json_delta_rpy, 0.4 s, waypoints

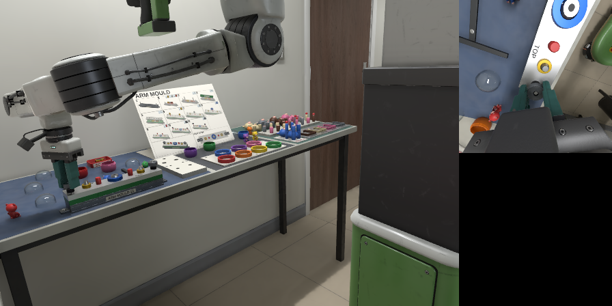R 650 406 878, 0 0 -100, -79 -61 0, 27. Base. Camera -297 473 1171, 82 -51 -27, -54 -84 -7

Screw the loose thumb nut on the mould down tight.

{"arm": {"position": {"x": 0.1, "y": 0.2, "z": -0.5}, "rotation": {"roll": 0.0, "pitch": 0.0, "yaw": -56.8}, "grip": 0.00}, "base": {"forward": 0.0, "left": 0.2, "turn_left": 0.0}}
